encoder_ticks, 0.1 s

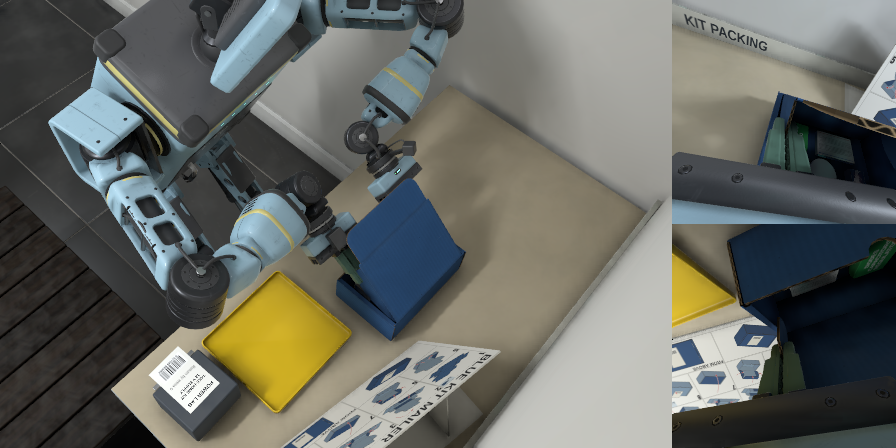R joints 122 24 -108 125 -149 96 119, 526 -90 125, 82 -10 -56, 18 98 8, 2. L joints 132 31 -124 128 18 -78 120, 547 116 124, 88 -7 -47, -5 -100 6, 2. Torso joints 385. Base. Camera 822 -627 1330, -29 43 -86, 80 60 3
3439,2325,819,3473,351,3140,3400,2,3556,2400,635,3509,2253,1162,3414,2,385,0,0,2048

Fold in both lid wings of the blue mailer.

3438,2312,794,3474,325,3152,3415,0,3538,2390,623,3512,2208,1135,3430,0,386,0,0,2048
